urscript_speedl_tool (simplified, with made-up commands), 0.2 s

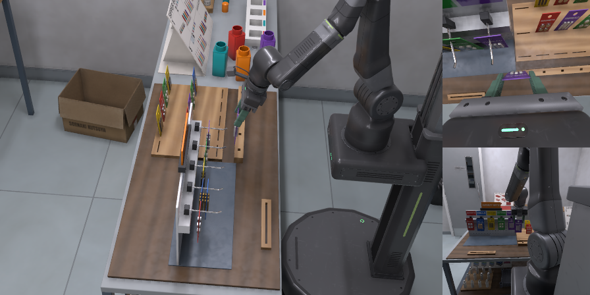R 105 1162 1405, -34 94 2, 5 0 100, 54. Base. Camera 1375, 3 68 73, 100 -4 0

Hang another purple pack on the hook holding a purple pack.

speedl(in_tool([0.037, -0.161, 0.028, -0.01, -0.13, 0.00]), a=5)
rq_move(142)
set_base([0.000, 0.000, 0.00])
